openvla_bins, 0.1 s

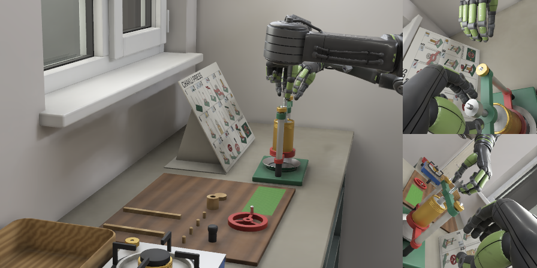R 296 -129 2035, -46 87 -20, -35 -38 -86, 30, tips 15 25 124, 21 69 125, 4 70 125, -12 70 122, -28 72 109. L 238 -116 1845, -3 96 29, 18 29 -94, 30, tips 15 -24 124, 24 -69 125, 6 -69 125, -10 -40 64, -21 -40 57. Base. Camera 588, 2 -97 -25

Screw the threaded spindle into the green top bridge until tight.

128 128 128 128 128 128 81 128 128 128 128 128 128 128 128 128 128 128 128 128 128 128 128 128 128 128 93 119 80 128 128 128 128 128 128 128 128 128 128 128 129 128 128 129 128 128 128
